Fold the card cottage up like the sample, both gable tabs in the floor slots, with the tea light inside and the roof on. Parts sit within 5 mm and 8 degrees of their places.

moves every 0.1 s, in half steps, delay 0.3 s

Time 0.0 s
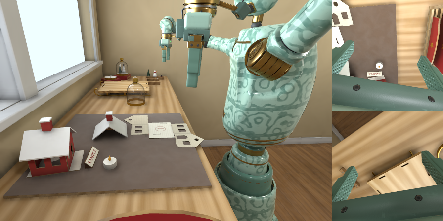C522 R501539563500600500479500402110e567505580 L516523354501600500479500402110e586459337

hold
B499503502
B497510506
B495520512
R501496494 L501502494 B492529518
B489537523
B488542526
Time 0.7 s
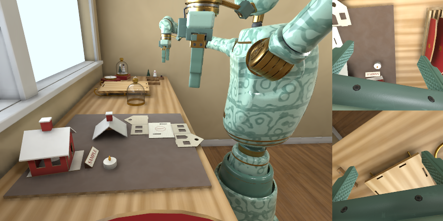C522 R499539560500600500480500402110e566505578 L518522351501600500480500402110e587459335

B487544528
B487543528
B488541526
B490536523
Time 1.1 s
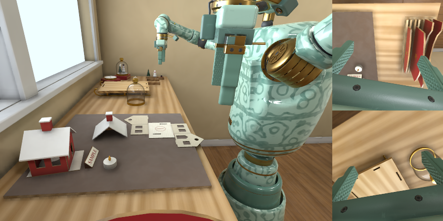C522 R493539534500600500487500401110e559505559 L526523326501600500487500401110e595459318

B492530519
B494521513
B497511506
hold
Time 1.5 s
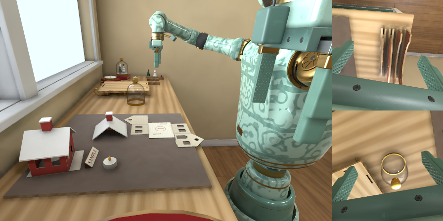C522 R488539507500600501495501400110e552505537 L537523302501600500495500400110e607459299

hold
hold
hold
hold
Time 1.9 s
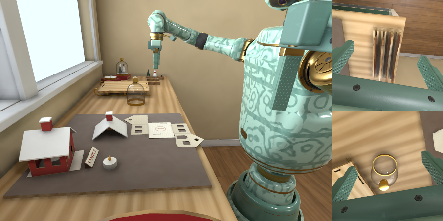C522 R488539501500600501497501400110e550505529 L540523297501600500497500400110e611459293

hold
hold
hold
hold
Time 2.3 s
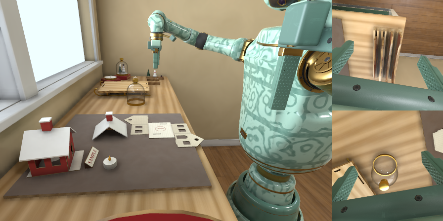C522 R488539501500600500497500400110e550505529 L540523297501600500497500400110e611459293

R517524494488478498460 L496504520510498508490e509524480
R535550487474454497460 L487508543521498516500e518552460
R551568478460434498460 L482510565533496523500e519576446
R563574469449420501460 L478508581540498527500e517582445
R571566455439418512460 L473502595547500526500e507578454
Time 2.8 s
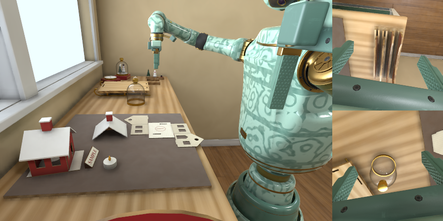C522 R489541500501600497503497400108e551507530 L539523299499600503497503400110e612461291

R571550443430424523461 L472498604552504522500
R567524432426434539500 L475494607555508517500
R559498423423446551500 L477492606551514510500e455570461
R548472422424462563500 L481494604546518500500e425580458
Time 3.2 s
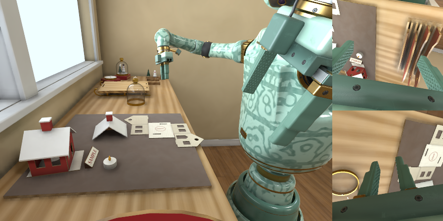C522 R502556493509593464554465424028e563518538 L534525316480593530496530405102e615477281

R534450423426478571500 L484496603540522490500e399584464
R516430431435494580500 L489504602531524481500e369608475
R500418443443510585500 L495510596522522473500e343642497
R482420458462526584500 L498516586509520471500e342640524
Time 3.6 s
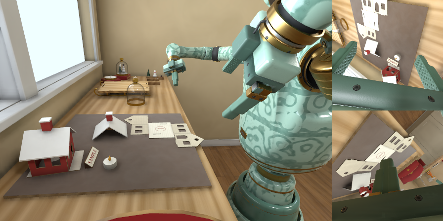C522 R514557477503564423591466475000e580522544 L529524339479574564485562423100e605493272

R471426470479540580500 L501522581499520472500
R472446484495540566500 L499526568491516479500
R476476494512534548500 L495528550486508488500
R478492495520528534500 L492528535485504494500
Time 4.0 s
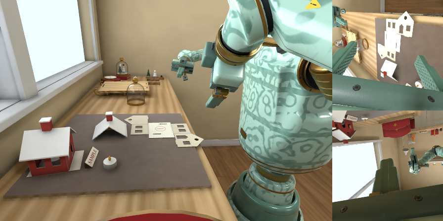C522 R515541465473523407596517476000e594514546 L528526359503564576486576437100e573520272

R480494496523526529500 L492526527485502494500
R480494496524524527500 L490526526485502494500
R486502497522516519500 L493520521488502498500
R491510500518508508500 L495514513493500501500
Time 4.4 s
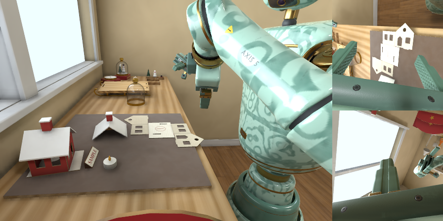C522 R509534462444512418573553457000e598511546 L527532371517570569489571431100e554528281

R495510502516504504500 L497510510495500502500
R495510502514502503500 L498508508494500499500
R494510503514502503500e489482499 L497508510494498499500e490498506
R493510505515502502500e489476499 L497510510493498501500e487502511
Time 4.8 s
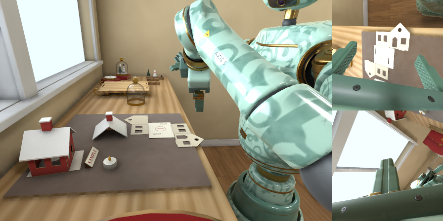C522 R506535462433516428560569459000e598512546 L525537376520575563490565425100e547529286

R492510502515502502500e487478499 L498508508493500501500
R493510501514502503500e484480496 L498510508493500501500
R493510501514502503500e488480500 L497510510494500499500
R493510501514502503500e484484496 L497508510494500499500
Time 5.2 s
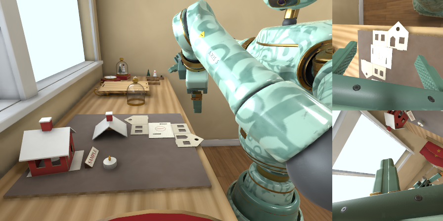C522 R504537462431522431558575467000e596509546 L524539378519578559491561422100e544528289

R494510503516502504500 L498506508495500502500
R495510502514504503500 L498510508493500501500
R495508502514504503500 L497508510493500501500
R495518497523498504500 L494516515488498500500
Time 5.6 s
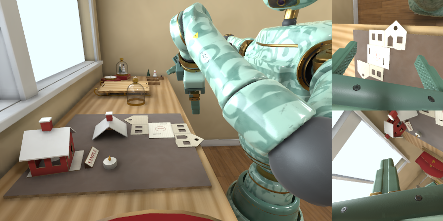C522 R502540462430528434555579474000e593505545 L523541380520581555491557419100e541528291

R498540478551480503500 L486536533475492504500
R503560458575462501500 L479554550461488508500
R494568449582444500500 L474560559455482516500
R487562454575436496500 L474558559456478521500
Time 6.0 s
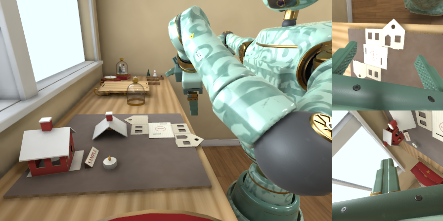C522 R501542462428534439553584485000e589500544 L522544382519585549491552415100e537528295

R489540466551450494500 L483538543469482519500e462480577
R494516478525468496500 L493518526485490515500e483494543
R498506483513478498500 L497510517494494510500
R497506485510480499500 L497510514493494508500
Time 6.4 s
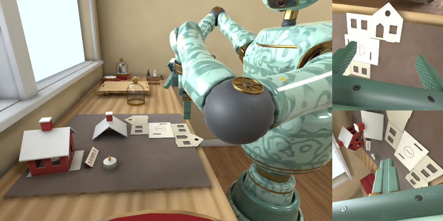C522 R500556453451568445545574551000e563470523 L517556394506597522499522402100e524522313

R495504484509480496500e481500480 L495510513493494508500
R495506484509480496500e482512495 L497510514493494508500
R495506488511480497500e481516496 L498510512493494508500
R495506488513480498500e481514494 L498510512493494508500
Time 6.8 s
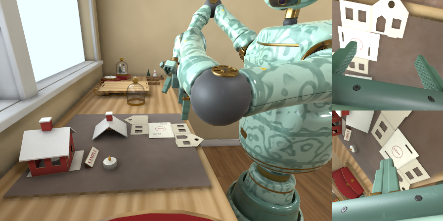C522 R498559448464577447534564569000e555465512 L515560398497599513504513401100e521520320

R496506479511476497500e475522495 L495512513493494508500
R494510453511454492500e451556498 L498530512494494506500
R491514431511432488500e425592490 L497546510496494507500
R490538440509442489500e424610488 L497556505
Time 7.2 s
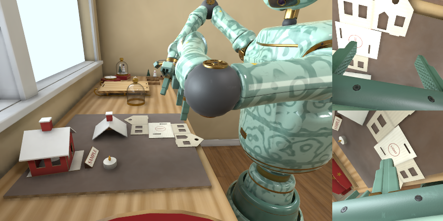C522 R497560445475582448525557578000e551467510 L514562401490599507507508401100e519519325

R494572465504466493500e443608496 L499554502
R501584487499486497500e466588499 L503548502499500502500
R504576497e479568500 L503540502
R502550501e490542501 L502526501
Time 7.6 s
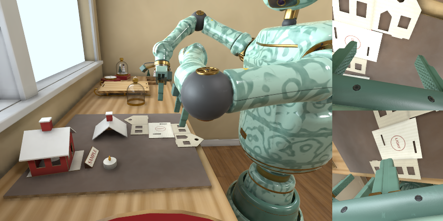C522 R495565433501587450495550587000e538484508 L513571403486599504511505401100e518524329

R502522501 L501512498
hold
hold
hold
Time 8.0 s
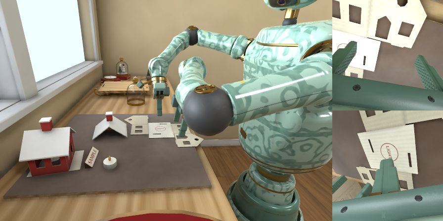C522 R495581431506586450491550586000e533499508 L514580403485599503511505401100e520531330

hold
R501476498
R501452498
R503444499
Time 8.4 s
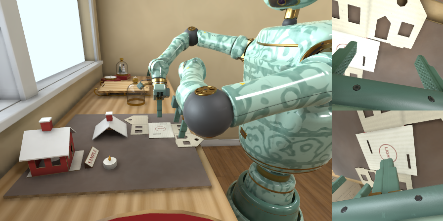C522 R495582431506586450491550586000e533499509 L514580403485599503511505401100e520531329

R502448501
R500456500
R501466498
R503480499
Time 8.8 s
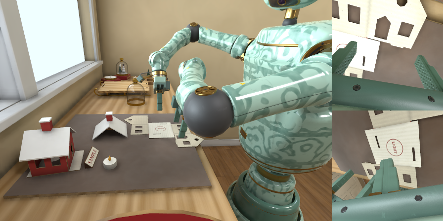C522 R495572431505586450491550586000e534495509 L514580403485599503511505401100e520531329

hold
hold
hold
hold
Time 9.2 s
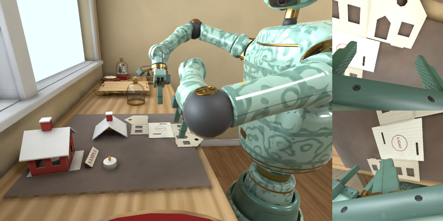C522 R495566431505587450491550586000e536491510 L514580403485599503511505401100e520531329

R501496503500502500500
R498490508500504500500
R498482512497508501500
R496474519497510501500
R496468523497514501500
R499464527496518500500e530472521
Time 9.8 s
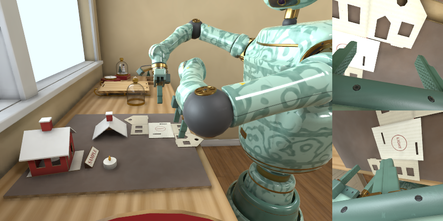C522 R495566432505586450492550586000e536490510 L514580403485599503511505401100e520531329

R499456531494520499500e536468525
R499448534491522500500e543474531
R501444535489526499500e549474534
R506440535485528498500e556478538
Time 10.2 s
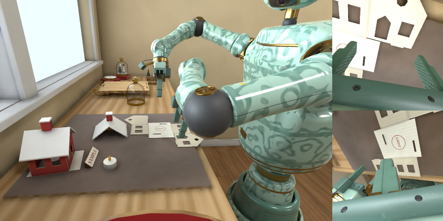C522 R494559437499585447501553585000e542486515 L514580403485599503511505401100e520531329

R508432534480528498500e563480540
R513430535479530497500e567484540
R516426532475532495500e573490541
R521424528471532495500e576500540
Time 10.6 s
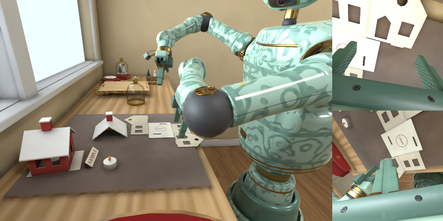C522 R494547444489580441517560578000e552481522 L513580403485599503511505401100e520531329

R524424527465530497500e578512541
R520430530462530499500e580524542
R507442541460532503500e576538540
R492462555459536507500e572558540
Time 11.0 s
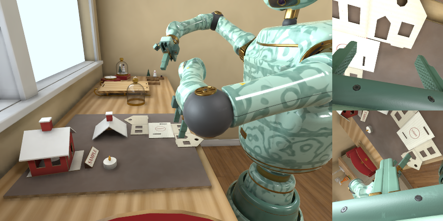C522 R497531452475568431536572559000e568479531 L514580403485599503511505401100e520531329

R479478562459538512500e563570535
R475490557458536513500e548582529
R475500545457534511500e539588524
R476500530455530511500e522598514
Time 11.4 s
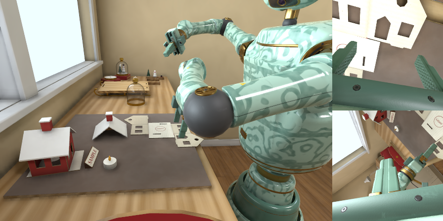C522 R498519461455546423545586525000e585487540 L514580403485599503511505401100e520531329

R469480515453528519500e505614507
R461444508454526529500e480618498
R455418507460526535500
R456410505469524535500e446604477
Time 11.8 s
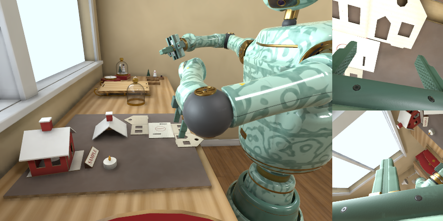C522 R493518471433515428538591484000e594506546 L514580403485599503511505401100e520531329

R461418501477520529500e436592467
R466430488484514521500e428584457
R469442465489508512500e418570450
R473450441496500507500e409556442
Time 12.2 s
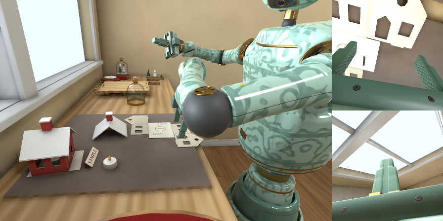C522 R484503473421478442510587453000e586530543 L514580403485599503511505401100e519531329

R482458417506490506500e404542435
R492468390516482504500e403528428
R503476367525474505500e403510423
R516486351534468505500e409492424
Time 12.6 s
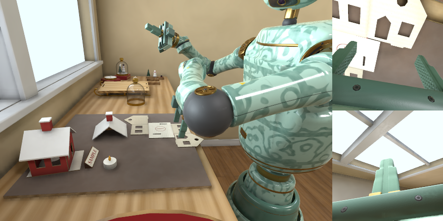C522 R476490466421466449499584445000e568545533 L514580403485599503511505401100e520531329

R528508351545464502500e421474436
R529538370556464499500e436456455
R524572399566468493500e452444475
R517596432572470490500e466436490
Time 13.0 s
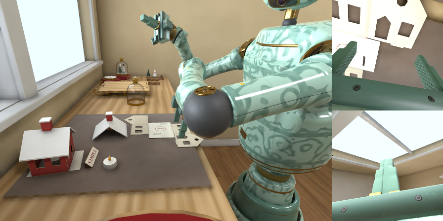C522 R476485438434474430505592461000e547548516 L514580403485599503511505401100e520531329

R518604464570472489500e477434501
R521600491568472490500e483436506
R524588511563472489500e487438507
R524574523558470491500e491440504
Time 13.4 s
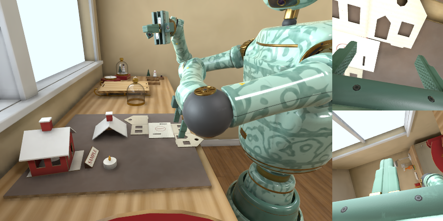C522 R481499414454514412513599509000e536537509 L513580403485599503511505401100e520531329

R526560531551470492500e494444503
R525546537543472492500e496450503
R523536540538474494500e498456503
R522526539532476495500e499460502
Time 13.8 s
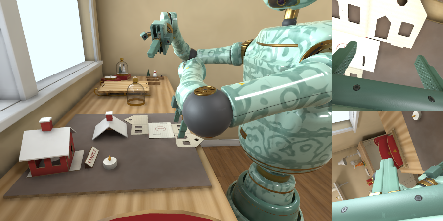C522 R486518415475556421511582555000e533524510 L513580403485599503511505401100e520531329

R519518536526478494500e498466499
R516512532522480494500e500470500
R514508528518484496500e502474501
R510504524513488498500e502478501
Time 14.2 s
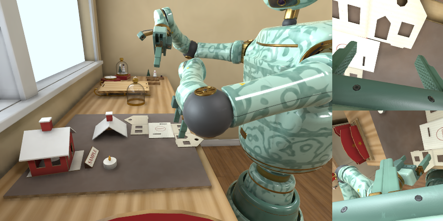C522 R492527423493578437501563578000e533515511 L514580403485599503511505401100e520531329

R508502518508490498500
R505502512505492498500
hold
R502500501503500499500
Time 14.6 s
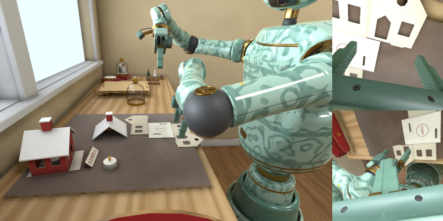C522 R494529430503585448493552585000e533509511 L514580403485599503511505401100e520531329

hold
hold
R501534498 L500480500
R501572498 L500460500
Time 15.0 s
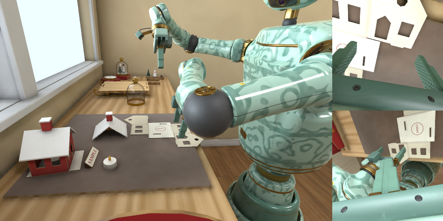C522 R495529431505587450490550586000e533508511 L514580403485599503511505401100e520531329

R500600500 L502458501
R500614500 L502470501501500498500
R501622498497500501500 L502500501
R501618498e518568508 L500528500
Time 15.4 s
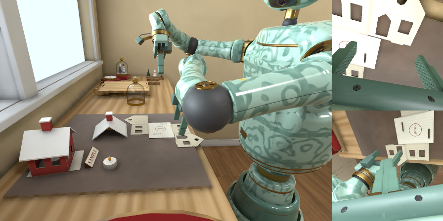C522 R495537431506587451491550586000e533513512 L513576403485599503511505401100e519528329

R502608501 L500538500
R502594501 L501532498
R500576500 L503518499
R500556500
